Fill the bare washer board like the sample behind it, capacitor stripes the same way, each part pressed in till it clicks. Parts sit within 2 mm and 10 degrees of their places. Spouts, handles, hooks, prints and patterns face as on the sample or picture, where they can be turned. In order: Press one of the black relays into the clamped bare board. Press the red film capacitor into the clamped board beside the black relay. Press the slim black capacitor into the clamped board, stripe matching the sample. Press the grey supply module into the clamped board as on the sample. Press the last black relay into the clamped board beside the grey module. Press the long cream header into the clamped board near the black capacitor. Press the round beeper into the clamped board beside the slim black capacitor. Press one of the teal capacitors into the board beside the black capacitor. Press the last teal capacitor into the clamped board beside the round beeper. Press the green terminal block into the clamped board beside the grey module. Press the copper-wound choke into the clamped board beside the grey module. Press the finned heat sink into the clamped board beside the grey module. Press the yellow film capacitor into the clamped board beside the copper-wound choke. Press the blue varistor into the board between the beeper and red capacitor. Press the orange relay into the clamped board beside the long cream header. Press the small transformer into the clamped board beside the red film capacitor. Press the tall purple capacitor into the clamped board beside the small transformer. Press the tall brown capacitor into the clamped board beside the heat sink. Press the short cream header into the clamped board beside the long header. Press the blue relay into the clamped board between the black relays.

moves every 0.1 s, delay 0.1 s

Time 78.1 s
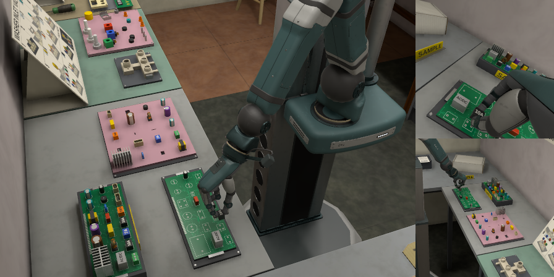C542 R505714415511596474405503468004t515532624i516557626m506545563e567594476

R500514500
R500507500
R500504500
R500503500
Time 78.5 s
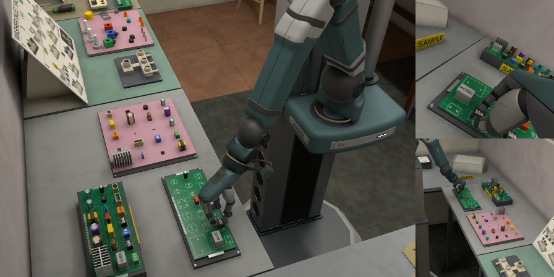C542 R505721415511596473405502468004t515532624i516557626m506545563e562597472

hold
R500501500499500501500
R501501500498500502500
R501501500498500502500
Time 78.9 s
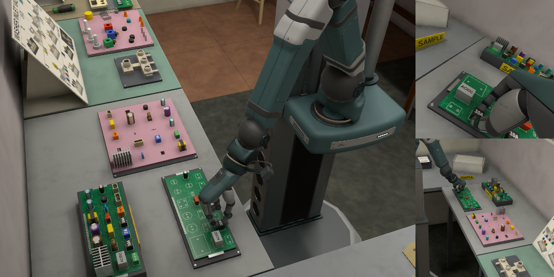C542 R505722415510596472405501468004t516532624i516557626m506545563e562597472

R501502500498500501500
hold
R500501500500500500500
hold
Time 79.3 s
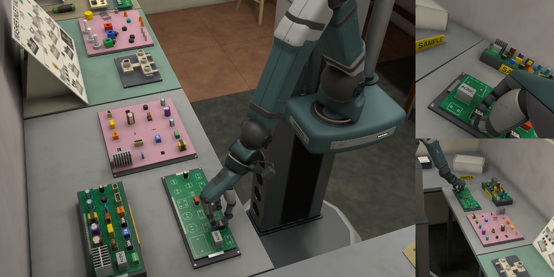C542 R506722414508595470405499468004t516532624i516557626m506545563e561597471

hold
R500504500t503520493i503481492m500500501
R501507500t504529487i505471485
R501510501t504530487i506471485
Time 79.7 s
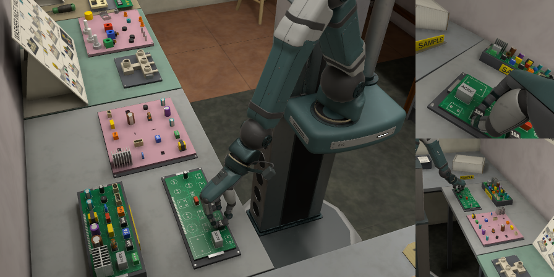C542 R505722415508595471405498468003t516533624i516557626m506545563e561598471

R501512501i506471485m500500499
Rt502529487i506470484
hold
R500504500
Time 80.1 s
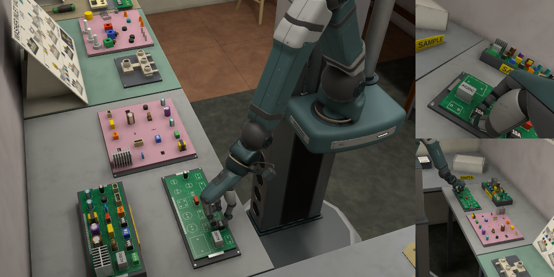C542 R506723415508595470405498468002t517533624i516557626m506545563e561598471

R500498500
R500498500
R500498500
hold
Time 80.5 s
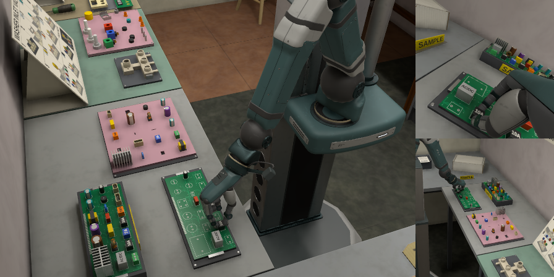C542 R506722415509595471405499468003t516533624i516557626m506545563e561598471

hold
R500499500t501516495i503484494
Rt500501500i500500501
Rt500498500i500502500
R500498500t500496499i499504499
R500491500t500496500i499507499m500500502
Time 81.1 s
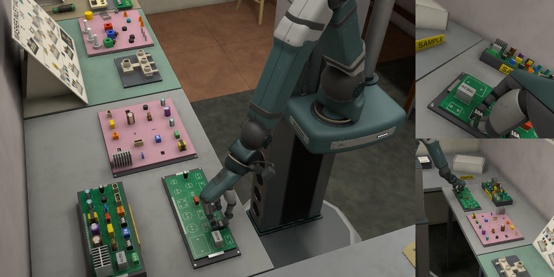C542 R505722415509595471405499468006t516530624i516559626m507545563e561597471

R500480502t499496500m500497504
R494468509501501501500t499500501m500499507
R486463518503501502500t500496500i500506500m500500504
R475472532506501504500t500494500i500508500m500500503
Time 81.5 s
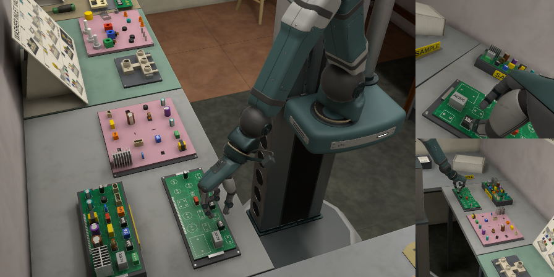C542 R504712417507596472405498469012t515527624i515566626m507543568e567594477

R465486544509502505500i500506500m500500502
R460495551510502505500m500500502
R458498553511502504500m500501504
R459501554511502504500
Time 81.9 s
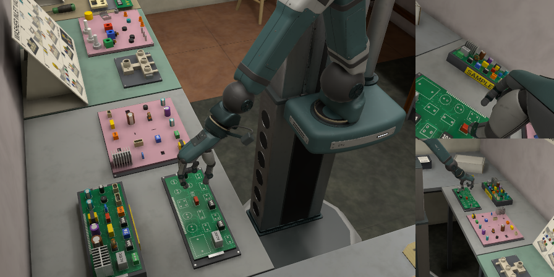C542 R489706436500599484404495471022t515521624i515572626m507543571e570592484

R458503554511501504500
R458504554511501503500
R458504555511500502500
R458504555511500502500
